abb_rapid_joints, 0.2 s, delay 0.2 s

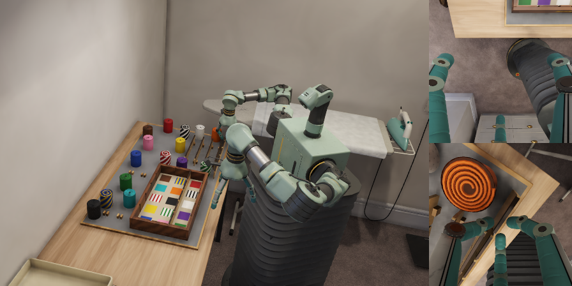R joints 96 125 -101 124 -130 105 -3, 133 -564 863, -1 0 -100, -87 50 1, 23, tips 0 -20 147, 17 10 147, -17 10 147. L joints 117 37 -86 106 -110 129 -63, 422 163 1127, 0 0 -100, 0 -100 0, 142, tips 0 82 147, 71 -41 147, -71 -41 147. Torso joints 321. Base. Camera 900 1118 2014, -32 -78 -54, -94 32 10
T_ROB_R: MoveAbsJ [95.8,125.0,-101.2,124.4,-129.7,105.4,-3.4], vmax, fine, tool0;
T_ROB_R: g_MoveTo 23.0;
T_ROB_R: Set_thumb [0.0,-19.7,146.6];
T_ROB_R: Set_index [16.7,9.6,146.8];
T_ROB_R: Set_middle [-16.9,9.7,146.6];
T_ROB_L: MoveAbsJ [117.1,37.0,-85.9,106.1,-109.8,129.3,-63.5], vmax, fine, tool0;
T_ROB_L: g_MoveTo 142.1;
T_ROB_L: Set_thumb [0.0,82.0,146.6];
T_ROB_L: Set_index [71.1,-41.0,146.5];
T_ROB_L: Set_middle [-71.1,-41.0,146.5];
Set_torso [321.3];
Set_base [0.0,0.0,0.0];

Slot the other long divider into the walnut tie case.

T_ROB_R: MoveAbsJ [96.6,124.9,-104.4,124.0,-130.2,102.8,-2.2], vmax, fine, tool0;
T_ROB_R: g_MoveTo 23.6;
T_ROB_R: Set_thumb [0.0,-20.3,146.8];
T_ROB_R: Set_index [17.1,9.7,147.0];
T_ROB_R: Set_middle [-16.8,10.3,146.6];
Set_base [0.1,-0.2,0.0];
